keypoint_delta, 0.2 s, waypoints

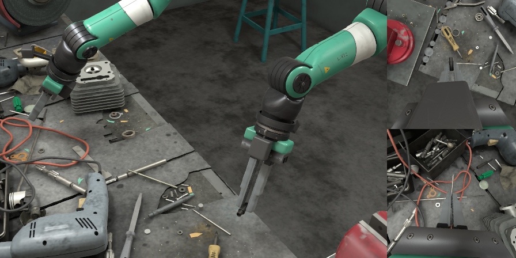R -367 644 913, -57 82 6, 10 0 99, 2. L 106 632 619, -27 90 -34, -82 -3 56, 10. Base. Camera 721, 1 60 80, 100 -1 0

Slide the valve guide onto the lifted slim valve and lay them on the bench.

R499497501501499501499500492 L501499500506500495490500505 B500500500
